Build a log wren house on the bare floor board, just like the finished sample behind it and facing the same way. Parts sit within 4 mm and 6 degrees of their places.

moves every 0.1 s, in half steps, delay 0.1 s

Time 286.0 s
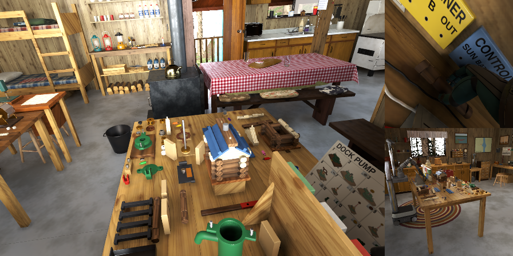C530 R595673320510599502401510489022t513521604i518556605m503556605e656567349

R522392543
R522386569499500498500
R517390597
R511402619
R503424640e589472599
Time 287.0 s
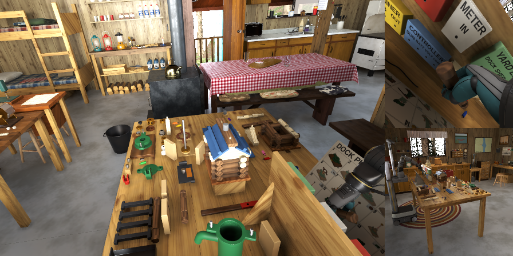C530 R597644369511599501401511489001t514535601i517546603m503551604e682556380

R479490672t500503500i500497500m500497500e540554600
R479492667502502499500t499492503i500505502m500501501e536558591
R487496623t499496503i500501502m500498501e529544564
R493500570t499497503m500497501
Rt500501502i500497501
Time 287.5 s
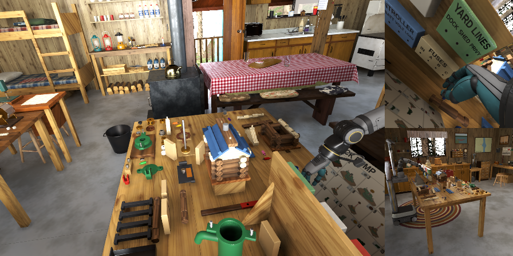C530 R595642395511599501401511489004t513531604i518547605m503548605e686565394

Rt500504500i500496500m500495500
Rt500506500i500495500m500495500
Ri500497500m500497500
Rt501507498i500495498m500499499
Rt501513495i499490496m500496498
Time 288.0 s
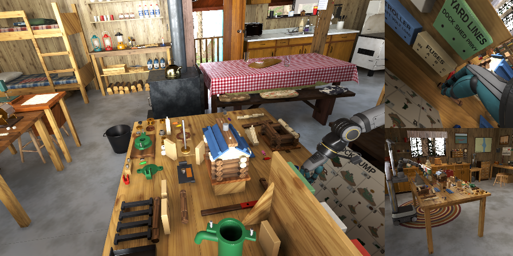C530 R595642395511599501401511490000t512535605i518542605m503543605e686565395

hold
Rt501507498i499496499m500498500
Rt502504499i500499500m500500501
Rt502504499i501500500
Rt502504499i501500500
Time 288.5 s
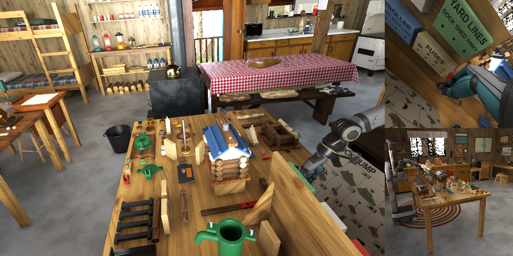C530 R595642395511599501401511490000t511535605i518541605m503543605e686565395

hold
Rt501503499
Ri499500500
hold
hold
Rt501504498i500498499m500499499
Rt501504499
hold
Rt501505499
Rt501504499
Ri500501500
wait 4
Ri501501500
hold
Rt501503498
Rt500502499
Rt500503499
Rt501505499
